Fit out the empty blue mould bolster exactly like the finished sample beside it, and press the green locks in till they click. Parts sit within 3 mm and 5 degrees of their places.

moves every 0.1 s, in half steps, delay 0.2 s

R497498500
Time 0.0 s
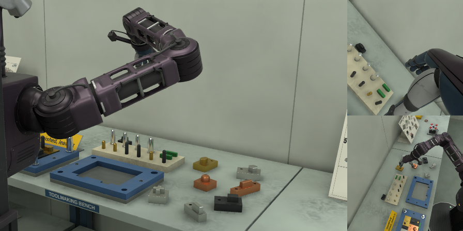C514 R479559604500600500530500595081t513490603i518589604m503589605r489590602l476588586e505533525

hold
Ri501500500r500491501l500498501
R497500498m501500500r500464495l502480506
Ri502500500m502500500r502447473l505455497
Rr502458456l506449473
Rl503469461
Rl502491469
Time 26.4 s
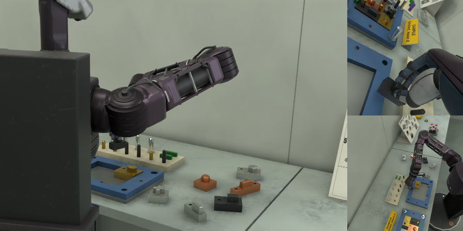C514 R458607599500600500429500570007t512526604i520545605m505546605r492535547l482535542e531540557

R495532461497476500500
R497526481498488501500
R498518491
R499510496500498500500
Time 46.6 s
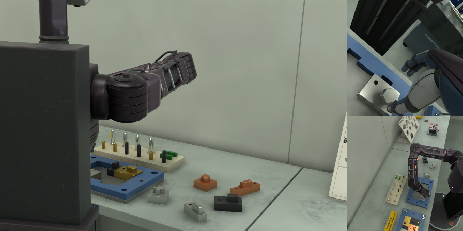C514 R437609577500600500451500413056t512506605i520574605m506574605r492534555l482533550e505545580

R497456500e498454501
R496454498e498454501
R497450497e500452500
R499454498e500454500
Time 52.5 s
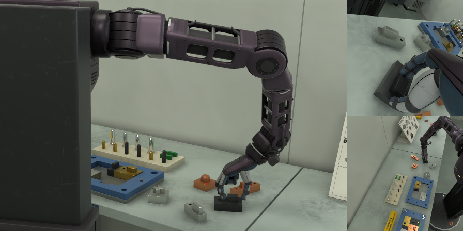C514 R544626539500600500400500510040t513513604i520566605m506565605r492534556l482533550e551526509

Rt500505500i500495500m500495500
hold
R497500500i500495500
Rt500504500i500495500m500495500
Ri500495500e498504494
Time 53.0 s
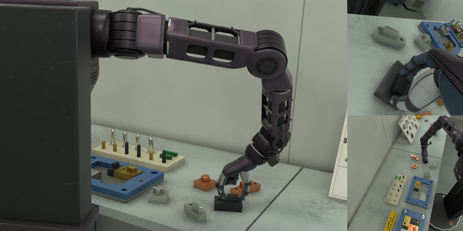C514 R544626539500600500400500510034t513516604i520562605m505562605r492534556l482533550e551526509

Rt500503500i500497500m500498500
Rt500499500i500499500
Rt501511498i499494498m499494498r500500498l500500499
Rt502523492i499487496m499488495l501500498
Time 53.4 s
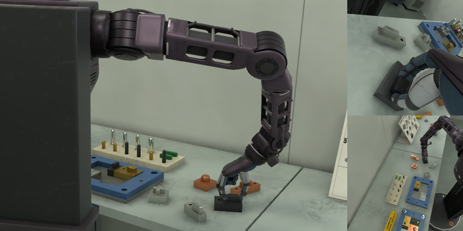C514 R544626539500600500400500510027t513519604i520559606m506559605r492534556l482533550e551527508

Rt503531487i498482494m499484493r500500497
Rt503530488l501500498
Ri498482494m500483493r500500498l501500498
Rr500500498
R498496501r500500498l500500498
R498490501
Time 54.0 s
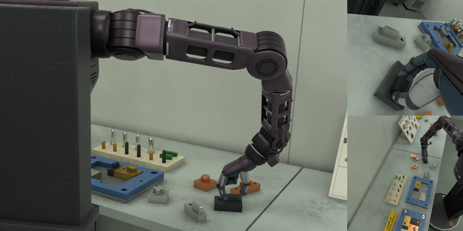C514 R544626539500600501400500510023t513522604i521557605m506558605r492534552l483533547e551527508

R496482501500498500500t503530487m498484494r500500498l500500498
R484464506500494500500
R465448512500488500500t504531487m498484493r500500498l500501498
R438446523500476500500
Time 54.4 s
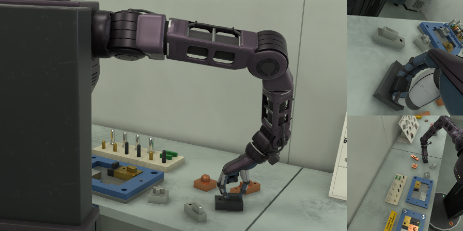C514 R544624539500600500400500509023t513521604i521557605m506557605r492533550l482533545e551526507

R410450534500464500500
R389462544500454500500r500501499l500501499
R378472549498450501500
R373478550498450501500
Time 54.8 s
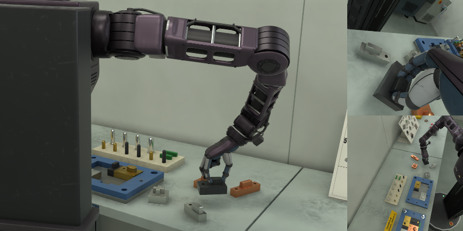C514 R530614544501600501401501488023t513521604i521557605m505557605r492533549l482534543e551523503

R372480548500448500500
R375482546500448500500r499501499l500501500
R374482547498450501500
R374482547498450501500
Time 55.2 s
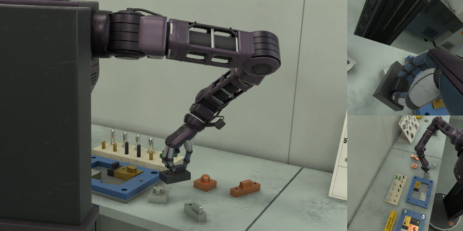C514 R504611555501600500412501452023t513521604i521557605m505557605r492534548l482535543e550527520

R375482546500450503500
R387492541500454503500
R403504535501462502500e418518601
R435518523500474500500e436512569
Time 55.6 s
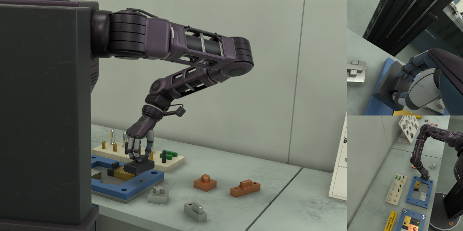C514 R478608565501600500436500423023t513521604i521557605m505557605r491535547l482535543e540533548

R464524510500486500500
R486520502501494502500
R496512498501498502500
hold
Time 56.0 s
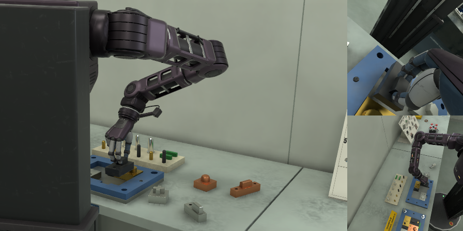C514 R465613569501600499450500414023t513521604i521557605m505557605r491535547l482535543e525537564

hold
hold
hold
hold
